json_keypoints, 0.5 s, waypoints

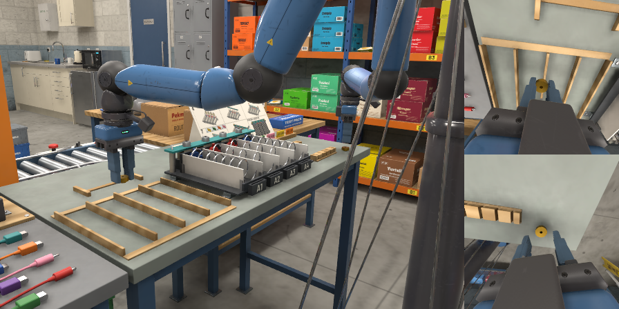R 240 -473 901, 0 -1 -100, 22 -98 1, 46. L 531 331 926, -1 0 -100, -19 -98 0, 24. Base. Camera -141 920 1219, 51 -82 -27, -85 -53 1
{"right": {"points": [240.2, -471.4, 1020.5, 232.8, -440.1, 900.2, 247.5, -504.9, 900.8]}, "left": {"points": [531.7, 330.8, 1045.8, 526.8, 309.5, 925.8, 535.2, 352.7, 925.8]}, "base": [0.0, 0.0, 0.000]}

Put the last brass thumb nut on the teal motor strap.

{"right": {"points": [242.6, -470.4, 988.0, 235.4, -439.0, 867.7, 249.5, -503.9, 868.2]}, "left": {"points": [531.6, 330.9, 1045.9, 529.0, 321.1, 925.9, 532.9, 341.2, 925.9]}}
